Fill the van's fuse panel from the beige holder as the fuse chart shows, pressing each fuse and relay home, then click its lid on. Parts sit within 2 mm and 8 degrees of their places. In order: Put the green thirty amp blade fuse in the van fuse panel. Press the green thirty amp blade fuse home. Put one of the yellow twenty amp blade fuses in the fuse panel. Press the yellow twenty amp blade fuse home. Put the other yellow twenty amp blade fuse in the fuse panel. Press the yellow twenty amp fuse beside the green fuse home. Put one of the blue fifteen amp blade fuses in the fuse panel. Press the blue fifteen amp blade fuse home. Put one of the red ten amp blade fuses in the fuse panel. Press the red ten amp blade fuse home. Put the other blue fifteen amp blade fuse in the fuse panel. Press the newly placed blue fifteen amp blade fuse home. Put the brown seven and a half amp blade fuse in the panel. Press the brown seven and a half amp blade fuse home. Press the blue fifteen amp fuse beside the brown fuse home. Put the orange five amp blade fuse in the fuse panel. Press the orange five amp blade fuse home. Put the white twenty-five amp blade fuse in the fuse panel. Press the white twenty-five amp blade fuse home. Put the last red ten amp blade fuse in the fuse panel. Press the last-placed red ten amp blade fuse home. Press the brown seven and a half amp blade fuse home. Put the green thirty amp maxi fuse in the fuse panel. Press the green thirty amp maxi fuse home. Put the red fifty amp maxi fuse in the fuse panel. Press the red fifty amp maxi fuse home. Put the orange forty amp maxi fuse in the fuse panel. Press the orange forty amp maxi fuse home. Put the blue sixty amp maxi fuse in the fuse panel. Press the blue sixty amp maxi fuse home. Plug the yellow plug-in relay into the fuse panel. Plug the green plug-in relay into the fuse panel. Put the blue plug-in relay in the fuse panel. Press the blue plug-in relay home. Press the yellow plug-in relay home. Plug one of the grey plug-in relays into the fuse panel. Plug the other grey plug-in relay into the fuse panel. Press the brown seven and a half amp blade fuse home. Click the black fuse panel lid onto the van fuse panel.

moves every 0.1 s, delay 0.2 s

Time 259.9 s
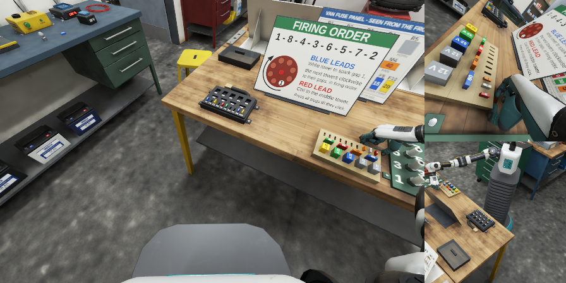C554 R648633339500600500432500573006t518531606i518561607m507544568r491540560l479539554e610581268

R498493499m500500498r499501499l500501499
R499490499
R499489499
R499488499r500501499
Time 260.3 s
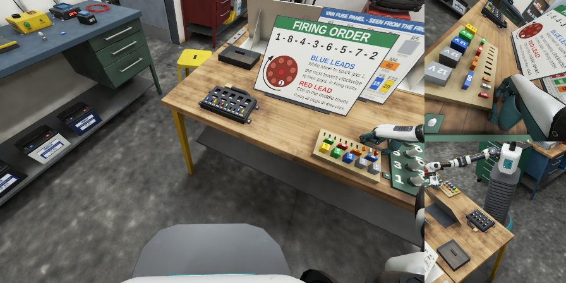C554 R648632339500600500432500573006t518531606i518561608m507544565r490541559l479540553e610581268

R498487499
R499485499
R498483499
R498481499
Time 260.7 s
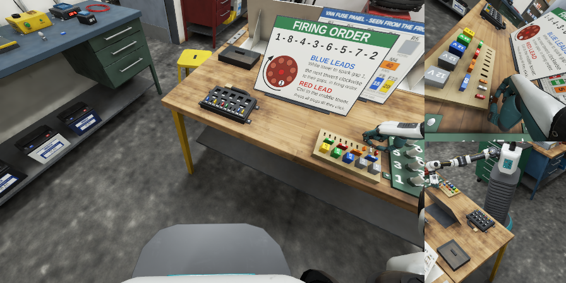C554 R649628339500600500432500573006t518531607i518561608m507544564r490542557l479541552e611579268

R498479499
R499478498
R498481498
R498489498
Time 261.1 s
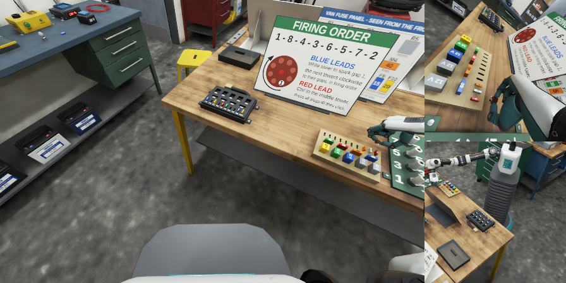C554 R649621339500600500432500573006t518531607i518561608m507544564r490542557l479541552e612577267

hold
hold
hold
R498487498
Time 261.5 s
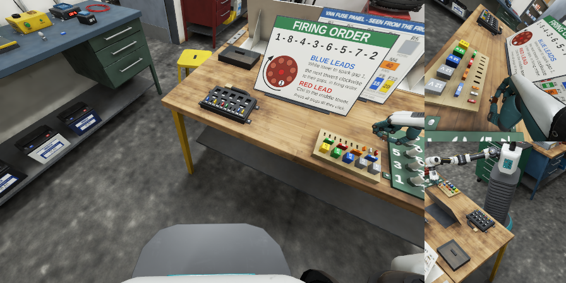C554 R649618339500600500432500573006t518531607i518561608m507544564r490542557l479541552e612576267

R497475498
R492462500
R484460504
R470470511
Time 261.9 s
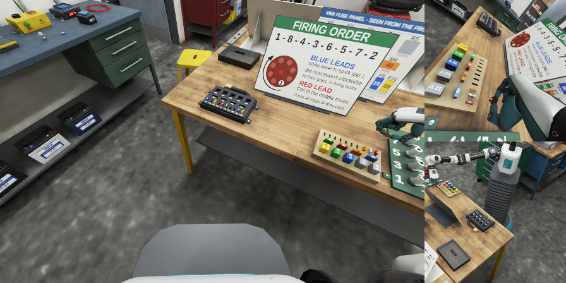C554 R648610340500600500432500573006t518531607i518561608m507544564r490542557l479541552e613574267

R455485517
R448496519
R447498520
R450499519
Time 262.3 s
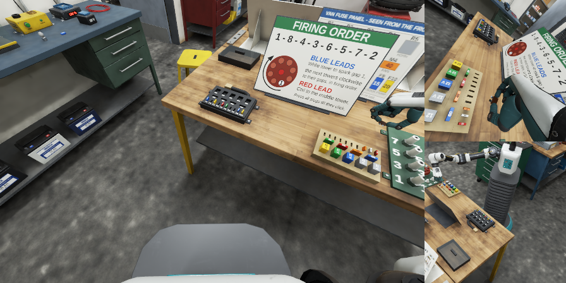C554 R636602345501600500432501573006t518531607i518561608m507544564r490542557l479541552e613575265

R456499517
R463498514
R470498511501500501500
R478497508
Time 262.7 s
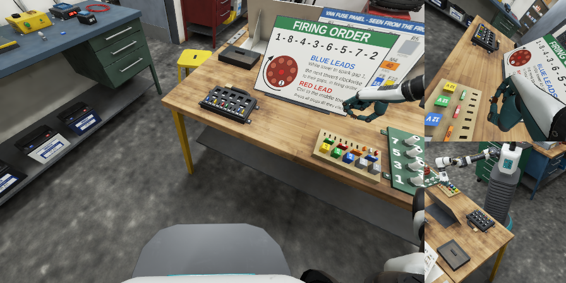C554 R617603353500600500432500573006t518531607i518561608m507544564r490542557l479541552e610582267

R484497505
R491497502
R496498500
hold
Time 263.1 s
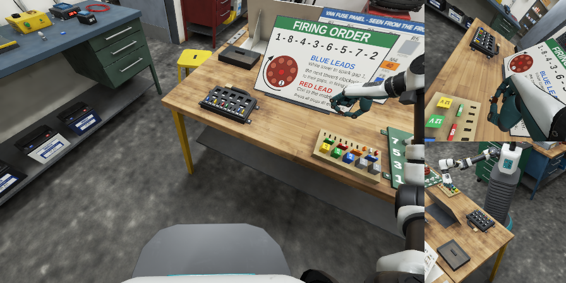C554 R608602356500600500432499573006t518531607i518561608m507544564r490542557l479541552e605586271

hold
R499498499
hold
R499498500
hold
R500499499
hold
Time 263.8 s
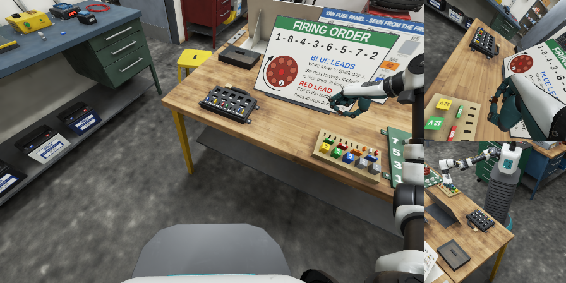C554 R608602356500600501432499573006t518531607i518561608m507544564r490542557l479541552e605586271

hold
hold
B499503501
B496512502
B491526505
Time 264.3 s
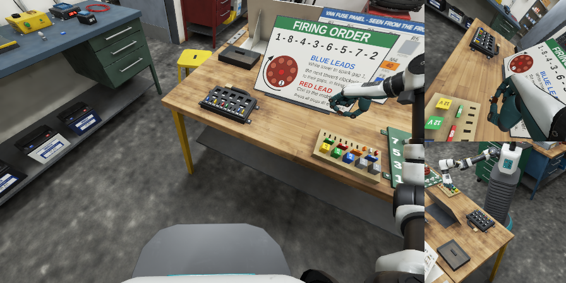C554 R609602356500600501432499573006t518531607i518561608m507544564r490542557l479541552e605586271

B485539507
R493494497 B481549509
B480554510
R500498498500500499500 B480555511
